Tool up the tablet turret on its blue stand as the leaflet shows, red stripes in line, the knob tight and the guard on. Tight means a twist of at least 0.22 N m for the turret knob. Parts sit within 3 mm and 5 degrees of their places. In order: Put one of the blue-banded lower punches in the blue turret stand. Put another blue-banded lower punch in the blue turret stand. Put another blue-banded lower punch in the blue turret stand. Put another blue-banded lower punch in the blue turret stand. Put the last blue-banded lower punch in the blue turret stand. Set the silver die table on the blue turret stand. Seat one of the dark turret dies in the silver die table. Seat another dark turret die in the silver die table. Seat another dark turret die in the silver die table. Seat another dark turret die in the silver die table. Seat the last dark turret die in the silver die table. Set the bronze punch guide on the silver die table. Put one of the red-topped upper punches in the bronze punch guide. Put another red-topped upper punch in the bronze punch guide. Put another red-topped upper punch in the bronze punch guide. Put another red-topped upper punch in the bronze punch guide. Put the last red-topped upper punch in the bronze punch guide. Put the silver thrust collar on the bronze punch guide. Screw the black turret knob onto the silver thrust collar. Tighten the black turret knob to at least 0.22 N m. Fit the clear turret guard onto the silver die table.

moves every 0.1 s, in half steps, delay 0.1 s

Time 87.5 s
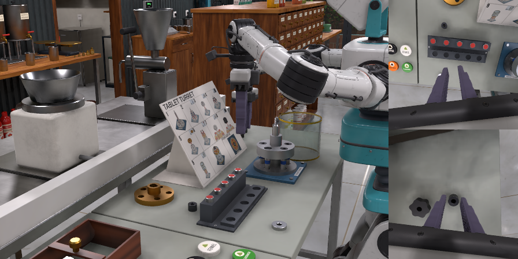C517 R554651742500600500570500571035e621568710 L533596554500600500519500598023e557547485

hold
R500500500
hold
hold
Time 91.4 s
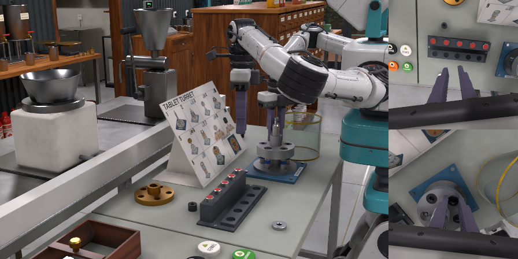C517 R571631639500600500590500543024e611547700 L533596554500600500519500598023e557547485

R500500500
hold
hold
hold
R500500500500500500511 L500500500500500500512
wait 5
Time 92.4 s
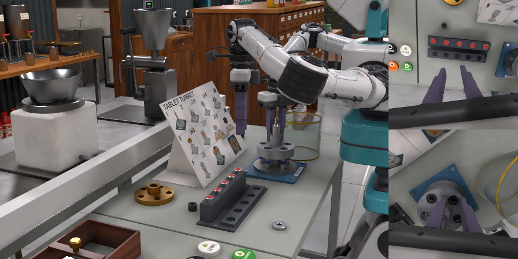C517 R571631639500600500590500543035e611547700 L533596554500600500519500598035e557547485

R500492500 L493508500
R501472503 L478530501
R505448510500498500500 L462552501
R514428527500494500500 L449566500
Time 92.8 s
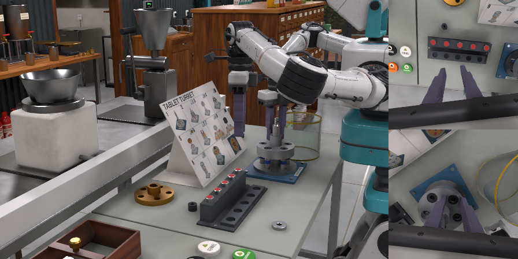C517 R571628639500600500590500543035e612545700 L531599554500600500519500598035e556548486

R527422549500490500500 L443574501500502500500
R538436572499484497500 L442578503
R547454585499482497500 L441578502
R552466592501482498500e595500552 L441578502e481510519
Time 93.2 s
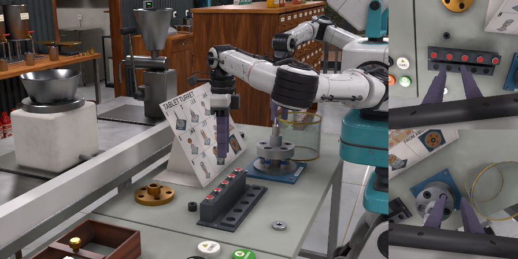C517 R576613649499600500587501550035e624540708 L519614554501600499520500598035e553552488

R553470595503480499500e599504546 L441578502501502503500e477510523
R553472595501480498500e597512540 L439576501e478514529
R551472594501480498500e597518533 L442572503
R553474595501480498500e595522525 L452560502
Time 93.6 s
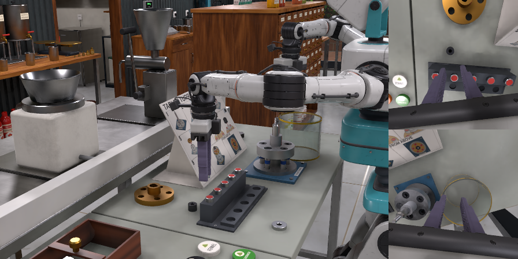C517 R588606669499600499579501562035e645542718 L506632554501600499521501598035e548555494

R553474595501482498500e590524517 L467544501
R552472597501484498500e583526510 L483520501
R548474590501486498500e572522504
R542478577501492498500
